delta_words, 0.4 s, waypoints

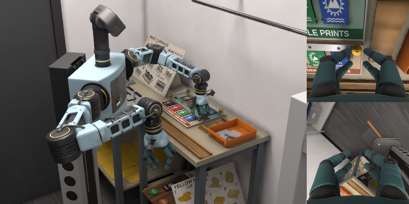R 14 827 1189, 17 98 -4, -96 17 23, 30, tips 19 -23 131, 19 23 131, -19 23 131, -19 -23 131. L 224 989 1842, 0 100 0, 53 0 -85, 25, tips 18 21 131, 19 -21 131, -19 -21 131, -19 21 131. Base. Camera 1018, -1 44 90, 100 2 0

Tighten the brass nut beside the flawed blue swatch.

R left 1 tipaway 0 open 1t500500500i500501501m500500500r500499499 L away 2 tipaway 0 close 18t500491497i500514497m500514497r500486497 B500500500
